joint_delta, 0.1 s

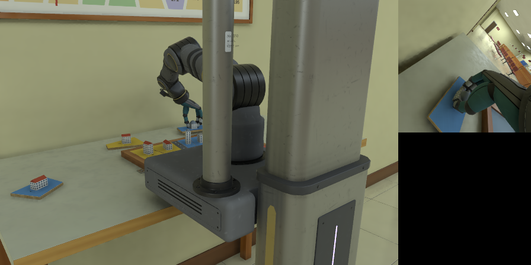R joints 5 70 -25 48 -16 62 94, 584 -253 30, 0 0 -100, -16 -99 0, 23, tips 13 22 105, 17 57 105, 3 57 106. Torso joints 538. Base. Camera -530 552 378, 77 -58 -27, -60 -80 0

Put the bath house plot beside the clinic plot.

R488448494554496496491485t500504499i500498500m500498499 B500500500
